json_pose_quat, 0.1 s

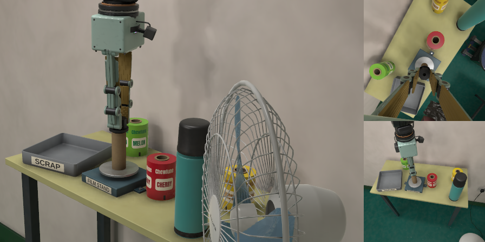R 780 493 171, 0 0 -100, -92 -39 0, 33. Camera -95 -478 590, 71 63 -31, 67 -74 3
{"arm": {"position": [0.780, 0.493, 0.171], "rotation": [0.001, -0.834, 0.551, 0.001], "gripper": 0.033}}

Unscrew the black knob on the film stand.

{"arm": {"position": [0.780, 0.493, 0.174], "rotation": [0.001, -0.917, 0.398, 0.001], "gripper": 0.030}}
